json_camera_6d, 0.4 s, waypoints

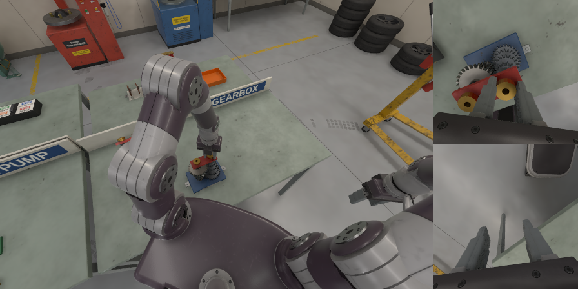R 493 187 571, 1 55 83, -99 -8 6, 54. L -29 47 761, 0 55 83, 99 13 -8, 30. Base. Camera 1689, 0 -55 -83
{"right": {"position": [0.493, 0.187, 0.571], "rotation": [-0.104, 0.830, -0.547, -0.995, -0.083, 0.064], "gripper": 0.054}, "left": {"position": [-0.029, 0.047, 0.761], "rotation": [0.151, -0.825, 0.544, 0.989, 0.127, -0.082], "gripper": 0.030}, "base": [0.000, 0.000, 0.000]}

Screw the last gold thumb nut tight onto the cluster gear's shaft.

{"right": {"position": [0.494, 0.187, 0.571], "rotation": [-0.105, 0.831, -0.547, -0.994, -0.083, 0.064], "gripper": 0.054}, "left": {"position": [-0.029, 0.048, 0.760], "rotation": [-0.256, -0.806, 0.533, 0.967, -0.212, 0.143], "gripper": 0.041}, "base": [0.000, 0.000, 0.000]}
